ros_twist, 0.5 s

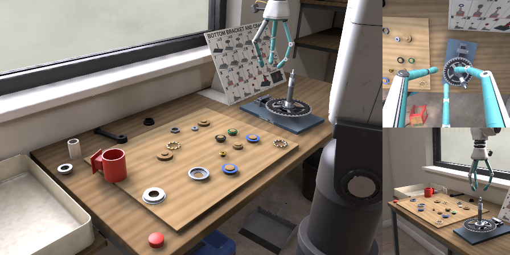R 232 -660 211, 0 0 -100, -78 -63 0, 49, tips 0 -32 199, 27 15 200, -27 15 199. Base. Camera 76 456 532, 33 -82 -46, -93 -37 0

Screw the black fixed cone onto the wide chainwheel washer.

twist: {linear: {x: 0.114, y: 0.060, z: -0.047}, angular: {x: 0.00, y: 0.00, z: 0.72}}
gripper: {position: 0.050}
thumb: {thumb_x: 0.000, thumb_y: 0.000, thumb_z: 0.000}
index: {index_x: 0.000, index_y: 0.000, index_z: 0.000}
middle: {middle_x: 0.000, middle_y: 0.000, middle_z: 0.000}
cmd_vel: {linear: {x: 0.000, y: 0.000}, angular: {z: 0.000}}
